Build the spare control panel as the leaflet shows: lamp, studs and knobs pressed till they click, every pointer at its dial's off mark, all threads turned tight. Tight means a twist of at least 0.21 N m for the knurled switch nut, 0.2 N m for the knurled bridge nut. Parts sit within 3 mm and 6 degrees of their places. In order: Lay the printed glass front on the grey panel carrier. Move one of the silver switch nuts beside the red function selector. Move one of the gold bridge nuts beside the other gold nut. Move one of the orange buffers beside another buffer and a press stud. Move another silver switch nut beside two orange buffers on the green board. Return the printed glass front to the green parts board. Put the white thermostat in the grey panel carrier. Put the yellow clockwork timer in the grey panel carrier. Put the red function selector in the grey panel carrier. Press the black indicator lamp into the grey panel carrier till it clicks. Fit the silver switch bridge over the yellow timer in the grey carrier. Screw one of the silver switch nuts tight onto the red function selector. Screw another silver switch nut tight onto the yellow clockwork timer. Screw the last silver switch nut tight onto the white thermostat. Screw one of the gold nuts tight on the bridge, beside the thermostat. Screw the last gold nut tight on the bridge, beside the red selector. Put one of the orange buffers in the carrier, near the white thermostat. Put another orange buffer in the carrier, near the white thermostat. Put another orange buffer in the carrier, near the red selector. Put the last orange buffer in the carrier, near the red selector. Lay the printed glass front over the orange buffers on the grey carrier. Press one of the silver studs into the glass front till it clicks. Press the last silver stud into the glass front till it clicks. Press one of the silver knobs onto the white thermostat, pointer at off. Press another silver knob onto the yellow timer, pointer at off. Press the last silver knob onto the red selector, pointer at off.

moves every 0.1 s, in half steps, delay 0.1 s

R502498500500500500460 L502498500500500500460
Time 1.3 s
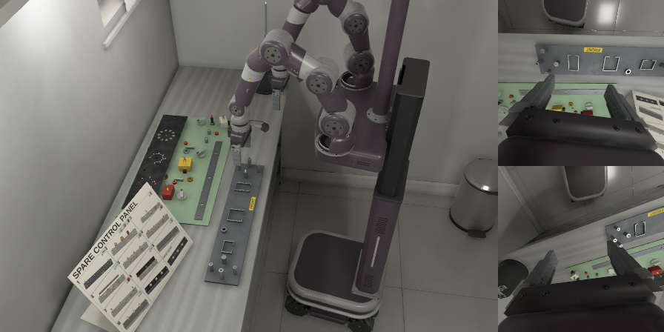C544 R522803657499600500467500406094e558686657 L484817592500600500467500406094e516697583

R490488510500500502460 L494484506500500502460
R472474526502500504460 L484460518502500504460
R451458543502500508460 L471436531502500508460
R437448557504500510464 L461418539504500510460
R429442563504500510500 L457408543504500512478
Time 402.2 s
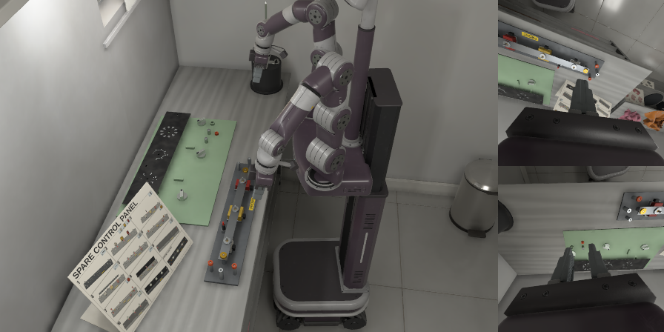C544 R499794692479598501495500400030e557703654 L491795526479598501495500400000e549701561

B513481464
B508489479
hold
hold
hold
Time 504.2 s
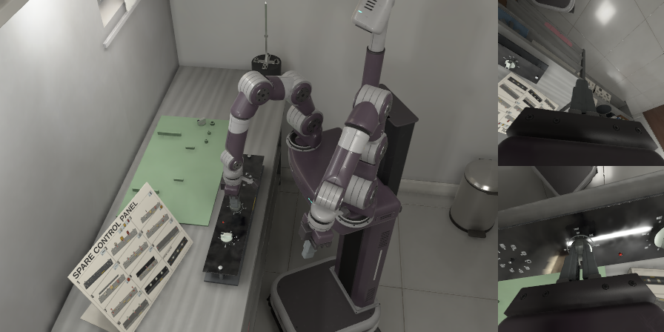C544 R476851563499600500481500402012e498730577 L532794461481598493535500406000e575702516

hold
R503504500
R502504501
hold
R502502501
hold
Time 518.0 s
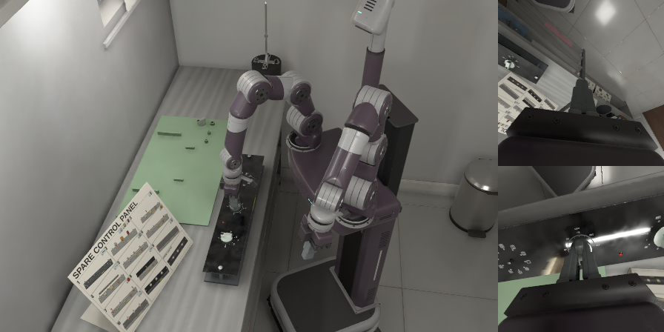C544 R476851563500600498481498402012e498729578 L532795461481598493535500406000e575702516

R509502505
R506500502
R503498502
R500500500
R500504500
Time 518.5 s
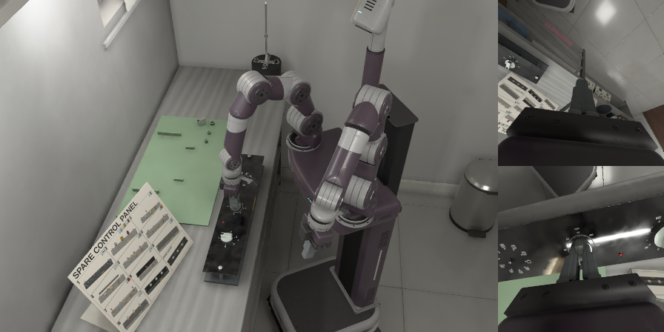C544 R476851563502600499481500402012e497730577 L532794461481598493535500406000e575702516

R500504500
R500506500
hold
R502504501500502500500
hold
R501504498
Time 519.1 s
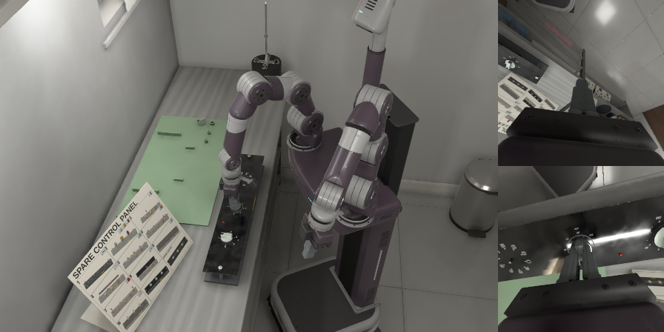C544 R475851563502600500480500402012e497730577 L533794461481598493535500406000e575702516

R503504500
R504504498
R505504497
hold
R507504495
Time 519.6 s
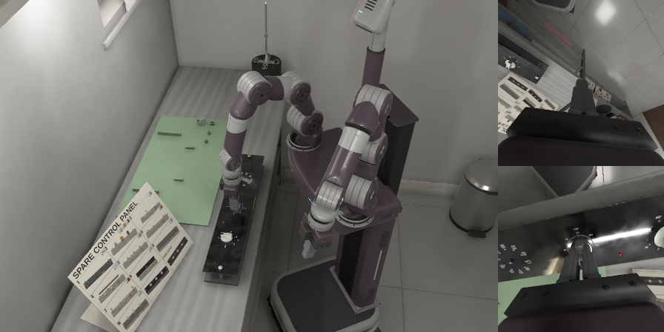C544 R476851563501600500480500402012e497730577 L532794462481598493535500406000e575702516

R509504492
R507504491
R505504491
R504504495
R501502498
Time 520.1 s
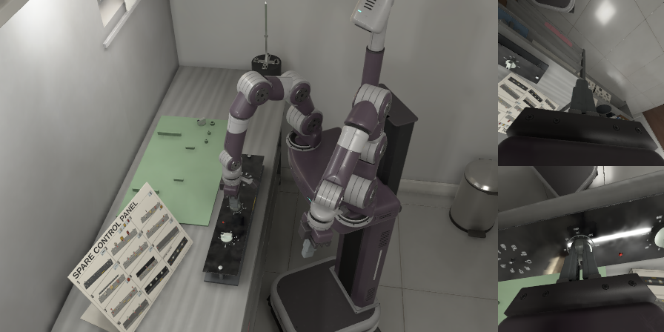C544 R476851563501600501480501402012e497730576 L532794462481598493535500406000e575702516

R500502503
R499504504
R498504506
hold
hold
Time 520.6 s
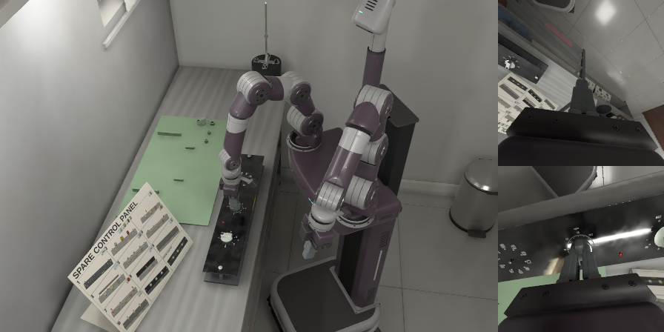C544 R475851563502600499481500402012e497730577 L533794461480598493535500406000e575702516

hold
R499504504502498501500
R498504506502498507500
R498508506502498507500
R498512506
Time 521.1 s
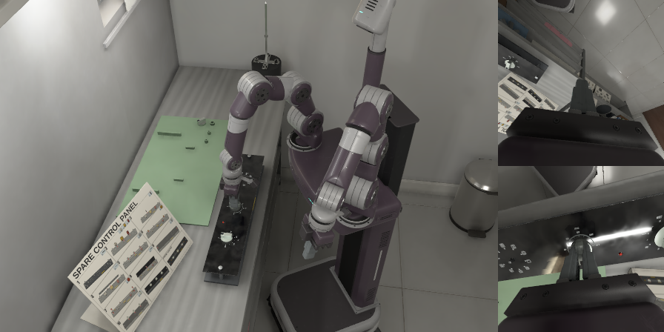C544 R475851563499600500481500402012e498730577 L533795461480598493535500406000e575702516

R498516506
R498500503500500500500
R496498505
hold
hold
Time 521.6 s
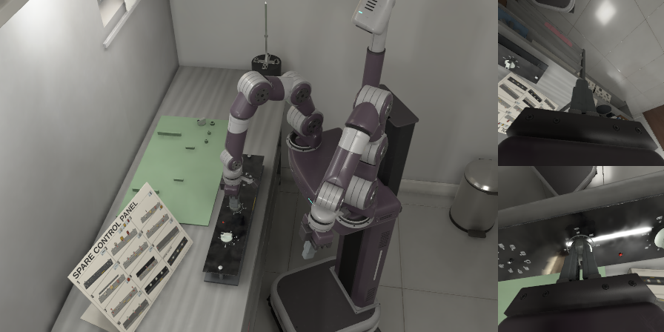C544 R475852563499600500482500402012e498730577 L532795461481598493535500406000e575703516

hold
hold
R500500503500500500500
hold
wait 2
R502498501
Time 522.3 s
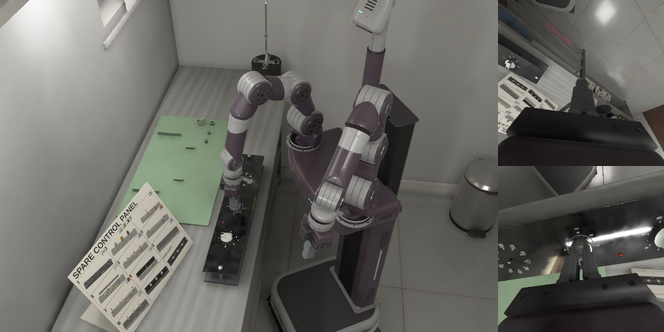C544 R475852563499600500482499402012e498730577 L532795461481598493535500406000e575702516

hold
hold
hold
R502498501500500500513
hold
hold
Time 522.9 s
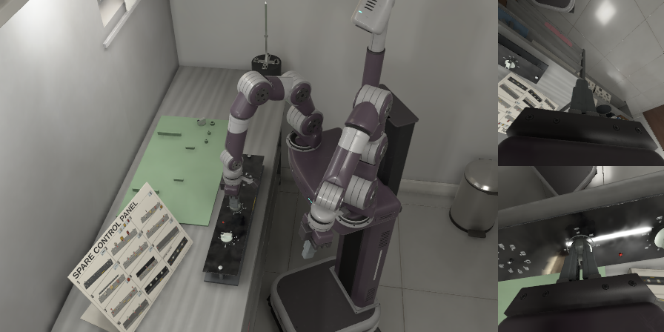C544 R476852563499600500482500402025e498730577 L532794461481598493535500406000e575702516

R499490504
R496474505502500501500
R496458505
R500450503
R502454501
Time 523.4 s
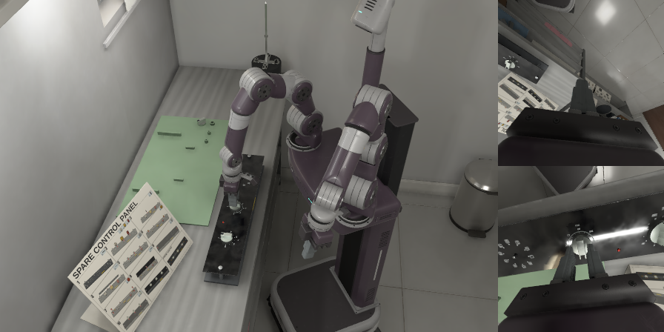C544 R475845564499600500482500402025e502724580 L532795461481598493535500406000e575702516

R502462501
R500476500
R502490501
hold
hold
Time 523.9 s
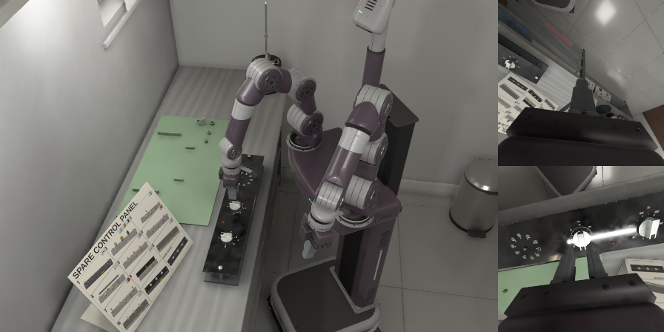C544 R475839564499600500482500402025e505721581 L532794461481598493535500406000e575702516

B499499500
B495492500
B489480500
B482467501
B475457501
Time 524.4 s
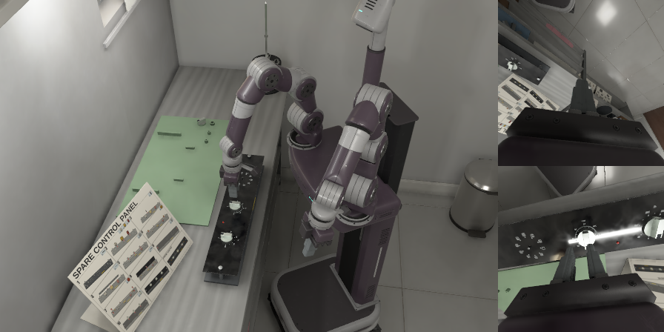C544 R476839571499600501482501402025e506721590 L534795468481598493535501406000e577702525

B471450501
R502498504 B469447501
B471448501
B474454501
B479464500
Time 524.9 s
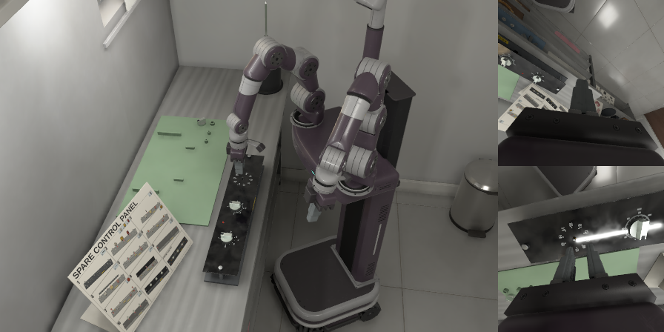C544 R481839602499600500482500402025e511721619 L539794500481598493535500406000e582702554

B486476500
hold
hold
hold
hold
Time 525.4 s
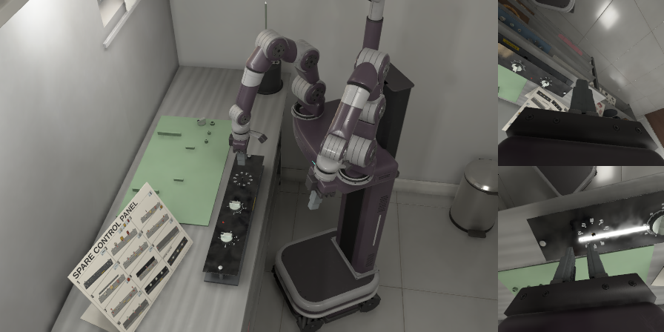C544 R482839607499600501482500402025e512721626 L540795505481598493535500406000e583702561

hold
hold
hold
hold
hold
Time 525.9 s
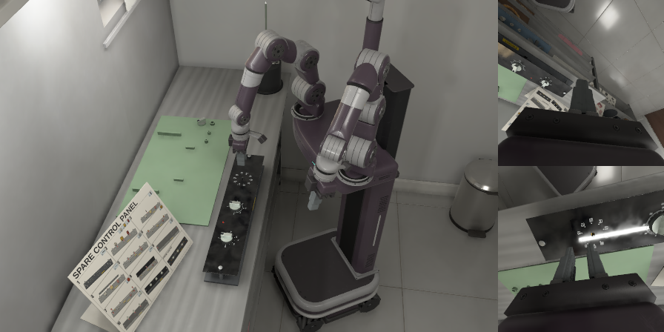C544 R482839608499600500482500402025e512721626 L540794506481598493535500406000e583702561

R485504532500492500500
R468510569500484500500
R454516599500478500500
R447518614500474500500
R445518620500472500500
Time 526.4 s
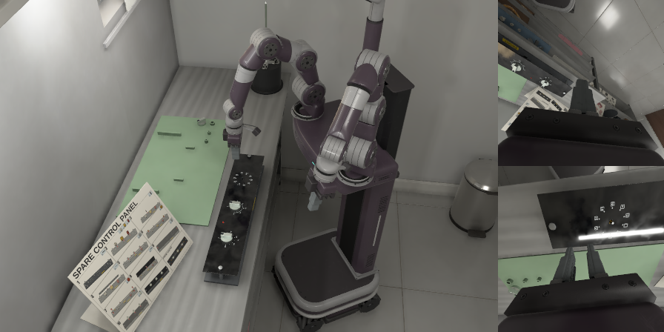C544 R473842625499600499497499400025e505723635 L540794506480598493535500406000e583702561

R442518620500472500500
R442518620503470500500
R443518621504470501500
R442518623503472503500
R442518623502472501500
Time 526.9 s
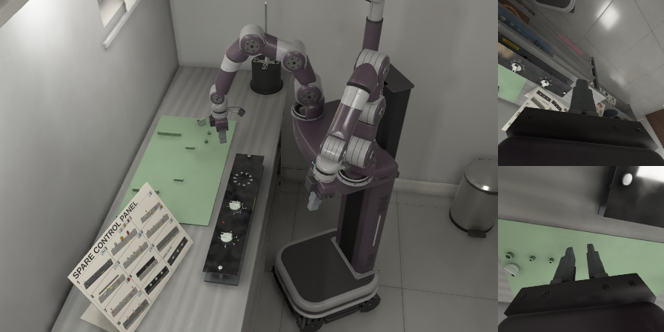C544 R458847656500600499522499403025e495730653 L540794506480598493535500406000e583702561

R441518622502472501500
R442518620502472501500
R442518620504472501500
R443518621504472501500
R443518621502470501500
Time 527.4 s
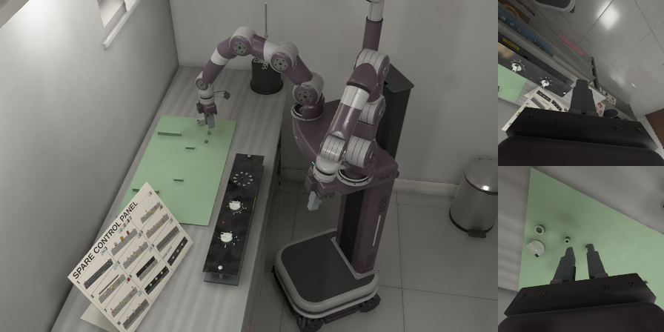C544 R442852687501600499546499411025e487744671 L540794506480598493535500406000e583702561

R444520617502472501500
R456522593503478503500
R470524563503486503500
R485514531
R497504510502498501500
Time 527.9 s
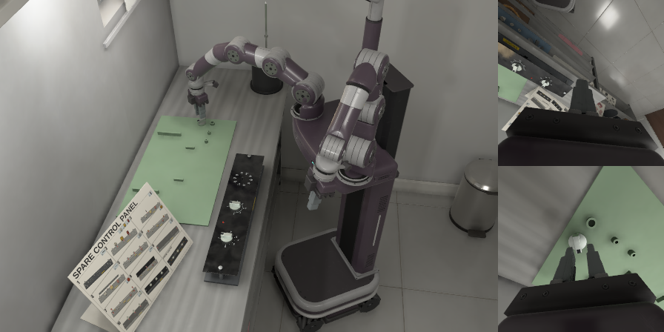C544 R432857708501600499560499420025e482760682 L540794506481598493535500406000e583702561

hold
hold
hold
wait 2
R501496498
R503496497
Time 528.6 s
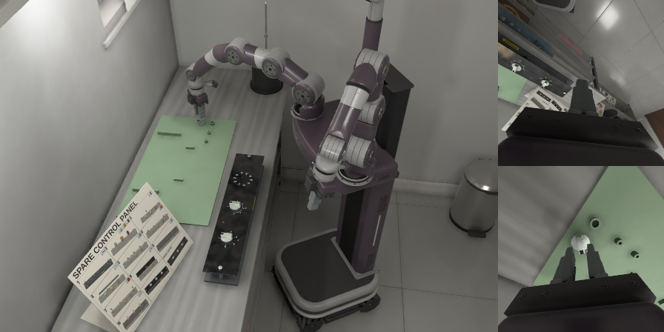C544 R432857708500600500560500420025e482760682 L540794506481598493535500406000e583702561

hold
hold
hold
R503516503
R503536503
R504544501
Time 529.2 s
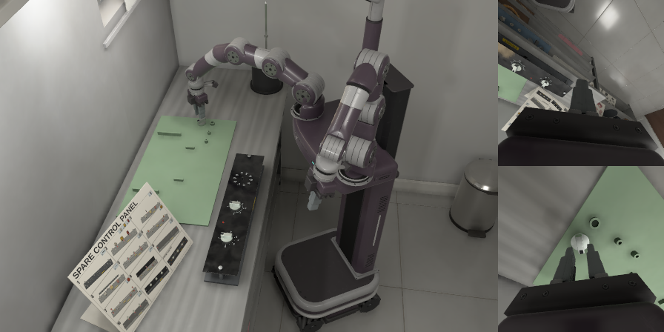C544 R432860708500600500560500420025e482762683 L540794506481598493535500406000e583702561

R502536501
R503520500
R501506498
hold
R501496498502500501475
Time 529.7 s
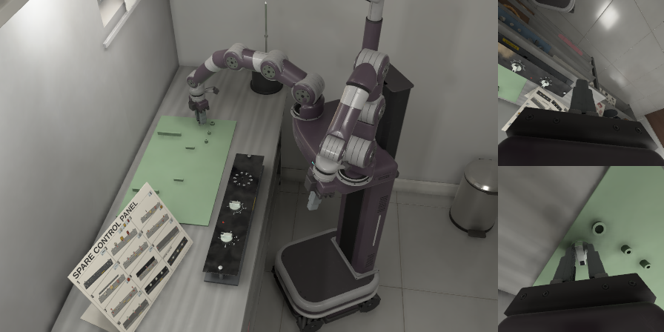C544 R432867708500600500560500420025e481767683 L540794506481598493535500406000e583702561

hold
R503498500
hold
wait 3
R503486500
R505474494
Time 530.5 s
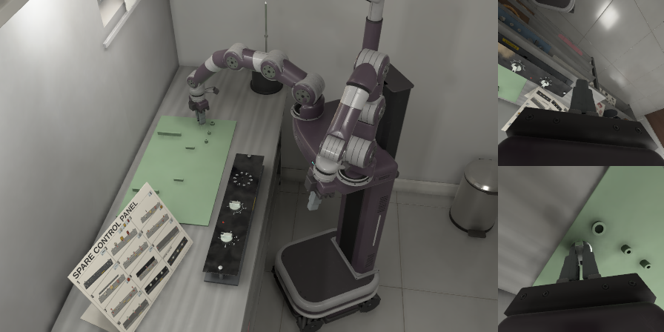C544 R432866708500600500560500420012e481766683 L540794506481598493535500406000e583702561

R515462468500506500500
R531458435500514500500
R544458407500520500500
R552462391498524499500
R554468385498524499500
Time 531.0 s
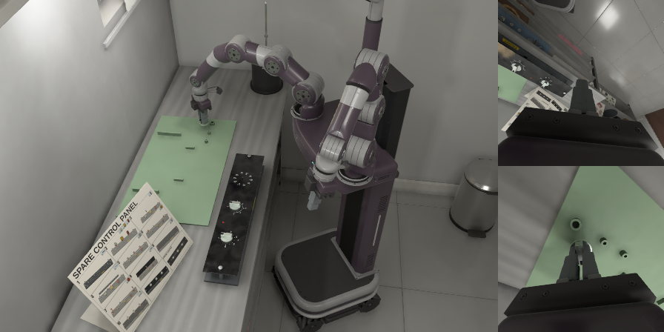C544 R439857694499600501551502414012e485748673 L540794506481598493535500406000e583702561

R554470385498524499500
R556470383498526499500
R556468383497526497500
R557468384497526497500
R556470386498524499500
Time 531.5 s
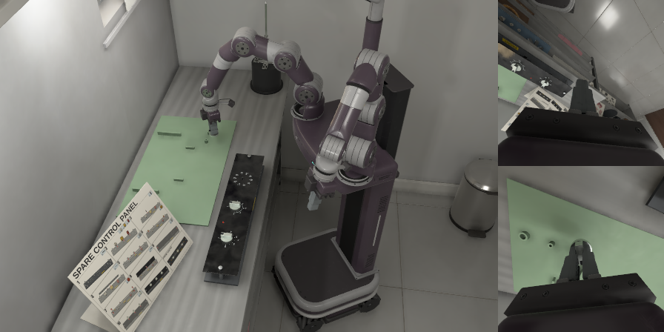C544 R452850664499600501531501405012e492734656 L540794506481598493535500406000e583702561

R554470385498524499500
R554470385498526499500
R554470385497526500500
R554470385497526500500
R554470385497524497500
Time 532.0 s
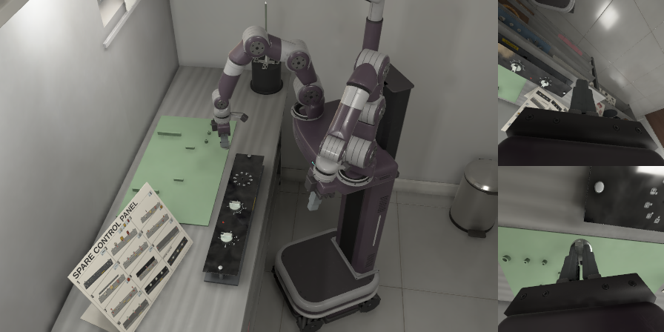C544 R466842635499600501509501400012e503724638 L540794506481598493535500406000e583702561

R554470385497524497500
R553470386498526499500
R552472391498524499500
R543480411496520499500
R531490435496514499500
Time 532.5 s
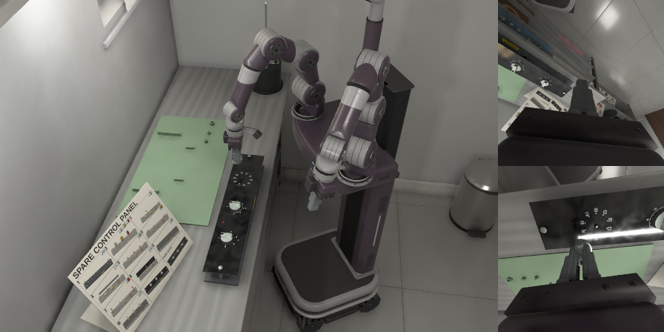C544 R480835606499600502487501401012e514720625 L540795506481598493535500406000e583702561

R515496466498508499500
R504498488
hold
hold
hold
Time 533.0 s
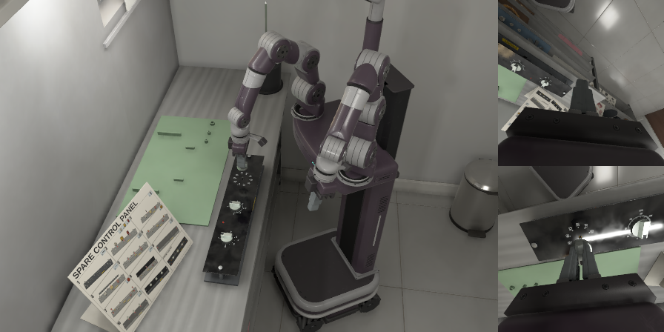C544 R483835599500600500482500402012e515720623 L540795506481598493535500406000e583702561

hold
hold
R500500503
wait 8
R502530504
R503560505500502500500
R502570504
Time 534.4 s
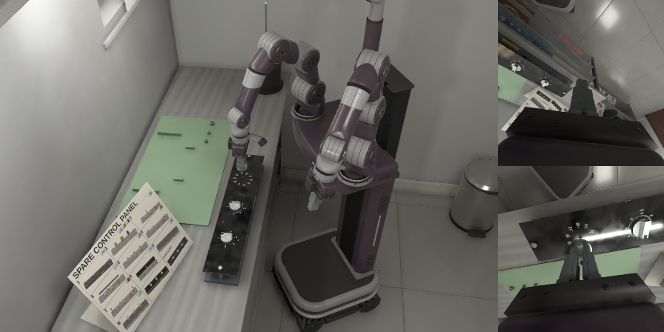C544 R483839600500600501482501402012e511724621 L540794506481598493535500406000e583702561

R500558503
R502534501
R502512501
hold
hold
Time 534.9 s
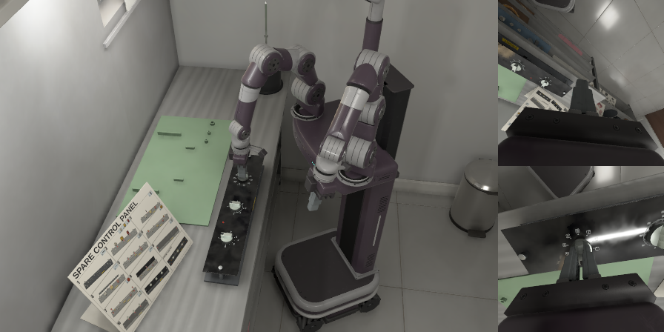C544 R483849600500600501481501402012e507729618 L540795506481598493535500406000e583702561

hold
hold
R502502501
R502506501
R502508501
R502512501
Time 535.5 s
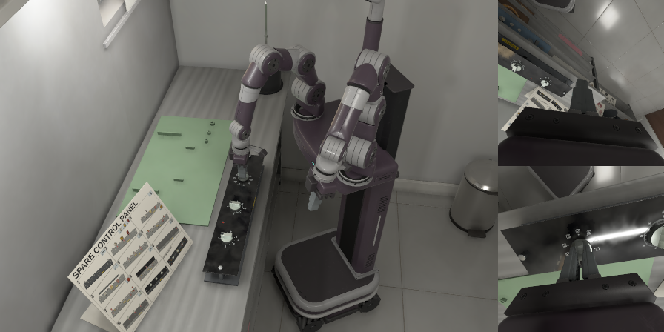C544 R483849600499600501481501402012e507729618 L540794506481598493535500406000e583702561

R502516501498500499500
R502520501
R497500500500500500500
R500500500
hold
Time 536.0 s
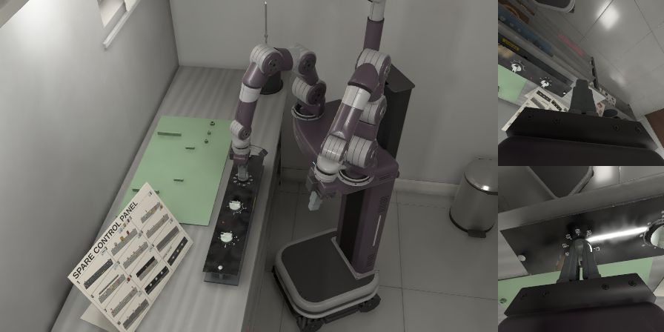C544 R483849600499600500481500402012e507729618 L540795506481598493535500406000e583703561

hold
hold
hold
hold
R502498504
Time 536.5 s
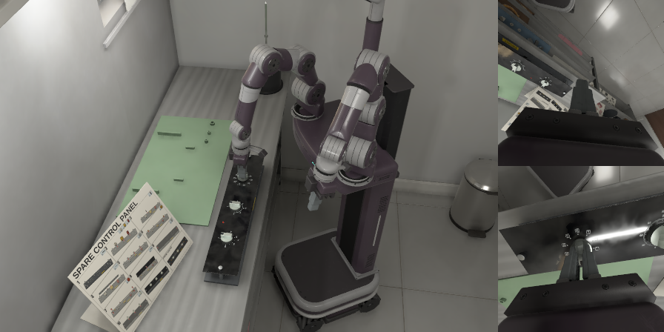C544 R483849600499600500481500402012e507729618 L540794506481598493535500406000e583702561

R502496507
R502496507
hold
hold
R499500502
R500502500
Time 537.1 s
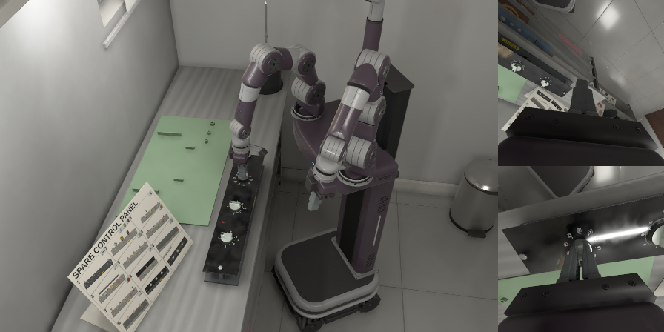C544 R483849601499600500481500402012e507729618 L540794506481598493535500406000e583702561

R501502498
R503502500
R504502501498500499500
R503502503
R501502506
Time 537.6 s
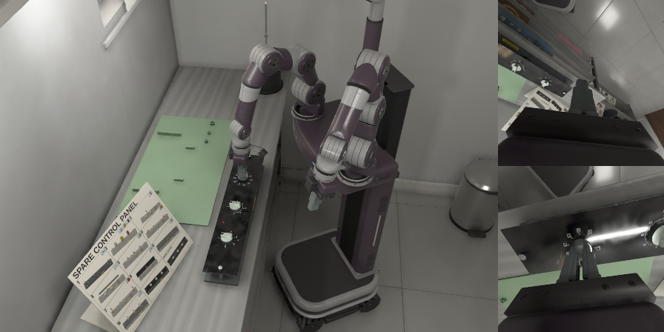C544 R483849601499600500481500402012e507729618 L540795506481598493535500406000e583702561

R499504504
R499504502
R500504500
R501506498
R503508500
